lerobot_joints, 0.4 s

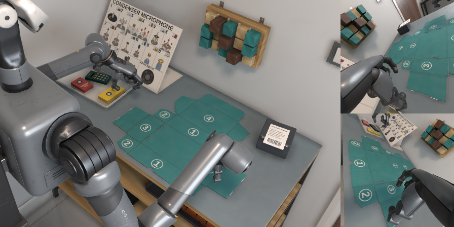R joints 1 21 14 117 53 -92 -38, 489 -314 98, 2 6 -100, 71 70 6, 34, tips 17 10 116, 27 77 110, 6 44 75, -13 40 67. L joints 13 37 -17 117 47 -73 -5, 550 173 122, 3 -5 -100, -76 65 -6, 34, tips 17 -10 116, 27 -77 110, 6 -44 75, -13 -40 67. Torso joints 683. Camera -245 -700 1059, 58 47 -67, 67 -73 7
{"right_j1.pos": 1.1, "right_j2.pos": 20.6, "right_j3.pos": 14.1, "right_j4.pos": 117.0, "right_j5.pos": 52.6, "right_j6.pos": -91.9, "right_j7.pos": -38.0, "right_grip.pos": 36, "right_thumb_x.pos": 17.2, "right_thumb_y.pos": 9.6, "right_thumb_z.pos": 116.3, "right_index_x.pos": 26.7, "right_index_y.pos": 77.0, "right_index_z.pos": 110.3, "right_middle_x.pos": 5.6, "right_middle_y.pos": 43.5, "right_middle_z.pos": 75.4, "right_ring_x.pos": -13.1, "right_ring_y.pos": 40.0, "right_ring_z.pos": 66.9, "left_j1.pos": 13.0, "left_j2.pos": 36.7, "left_j3.pos": -16.9, "left_j4.pos": 117.2, "left_j5.pos": 47.1, "left_j6.pos": -72.7, "left_j7.pos": -4.9, "left_grip.pos": 36, "left_thumb_x.pos": 17.2, "left_thumb_y.pos": -9.6, "left_thumb_z.pos": 116.3, "left_index_x.pos": 26.7, "left_index_y.pos": -77.0, "left_index_z.pos": 110.3, "left_middle_x.pos": 5.6, "left_middle_y.pos": -43.7, "left_middle_z.pos": 74.7, "left_ring_x.pos": -13.1, "left_ring_y.pos": -40.0, "left_ring_z.pos": 67.1, "t1.pos": 682.6}

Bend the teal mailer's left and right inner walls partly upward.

{"right_j1.pos": 21.1, "right_j2.pos": 34.5, "right_j3.pos": 8.8, "right_j4.pos": 78.2, "right_j5.pos": 74.8, "right_j6.pos": -98.5, "right_j7.pos": -76.9, "right_grip.pos": 19, "right_thumb_x.pos": 17.2, "right_thumb_y.pos": 19.9, "right_thumb_z.pos": 109.7, "right_index_x.pos": 26.2, "right_index_y.pos": 69.8, "right_index_z.pos": 107.3, "right_middle_x.pos": 5.6, "right_middle_y.pos": 43.5, "right_middle_z.pos": 73.4, "right_ring_x.pos": -13.1, "right_ring_y.pos": 40.0, "right_ring_z.pos": 64.9, "left_j1.pos": 15.2, "left_j2.pos": 39.3, "left_j3.pos": -18.3, "left_j4.pos": 106.2, "left_j5.pos": 72.8, "left_j6.pos": -71.9, "left_j7.pos": -42.9, "left_grip.pos": 19, "left_thumb_x.pos": 17.2, "left_thumb_y.pos": -19.9, "left_thumb_z.pos": 109.7, "left_index_x.pos": 26.2, "left_index_y.pos": -69.9, "left_index_z.pos": 107.2, "left_middle_x.pos": 5.6, "left_middle_y.pos": -43.7, "left_middle_z.pos": 73.1, "left_ring_x.pos": -13.1, "left_ring_y.pos": -40.0, "left_ring_z.pos": 65.0, "t1.pos": 683.0}
